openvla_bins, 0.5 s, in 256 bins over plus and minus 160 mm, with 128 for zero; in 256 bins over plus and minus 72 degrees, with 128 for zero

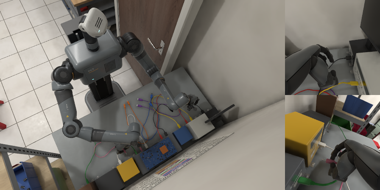R -125 367 1243, 7 57 82, -92 35 -16, 0, tips 17 35 108, 25 55 110, 6 45 63, -14 43 56. L 350 80 1307, 18 61 77, -62 68 -40, 13, tips 17 -26 108, 26 -67 109, 6 -44 74, -13 -40 67. Base. Camera 1342, 7 -35 -93

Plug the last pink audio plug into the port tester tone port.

129 137 127 128 131 135 0 127 124 131 128 131 131 128 128 127 128 128 128 128 128 128 128 128 128 34 128 128 128 128 128 128 128 128 128 128 128 128 128 128 128
